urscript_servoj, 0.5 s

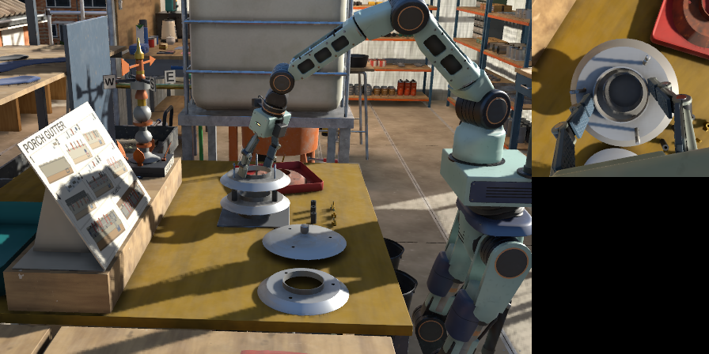R joints -27 41 -31 91 10 38 37, 642 -14 1025, 26 -21 -94, -64 -77 0, 93. Torso joints 437. Base. Camera 556 1664 1548, 3 -95 -31, -100 -4 1
servoj([-0.4640, 0.7140, -0.5465, 1.5938, 0.1820, 0.6588, 0.6444])
rq_move(83)
set_torso([0.437])
set_base([0.000, 0.000, 0.0000])

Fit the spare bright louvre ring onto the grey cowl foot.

servoj([-0.4470, 0.7679, -0.5188, 1.6169, 0.2017, 0.5806, 0.6411])
rq_move(109)
